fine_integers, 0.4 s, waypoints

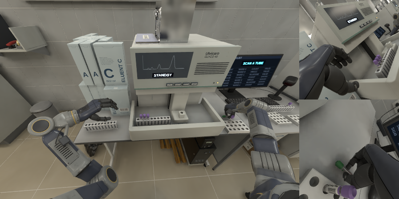R 593 -616 7, 0 -25 -97, 100 2 0, 0, tips 15 36 123, 16 59 124, 7 45 63, -10 42 56, -22 42 51. L 483 156 205, 41 -59 -70, -39 57 -72, 49, tips 15 -15 124, 21 -79 125, 4 -79 125, -12 -79 122, -28 -81 109. Camera 120 -8 573, 78 -5 -63, -7 -100 0
59285,-61593,654,20681,21021,-2671,46,1506,3647,12301,1596,5892,12415,651,4493,6258,-1043,4245,5631,-2188,4187,5091,48345,15581,20472,-7992,25771,-10902,4897,1503,-1481,12433,2148,-7860,12534,425,-7897,12500,-1230,-7918,12172,-2758,-8140,10914

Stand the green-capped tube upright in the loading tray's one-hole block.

59645,-61578,3705,20682,21015,-2669,0,1604,3733,12296,1643,5764,12387,652,4394,6558,-1021,4174,5811,-2087,4086,5285,48314,15616,20490,-7991,25762,-10919,4878,1508,-1476,12432,2145,-7879,12536,428,-7833,12497,-1226,-7902,12176,-2759,-8157,10912
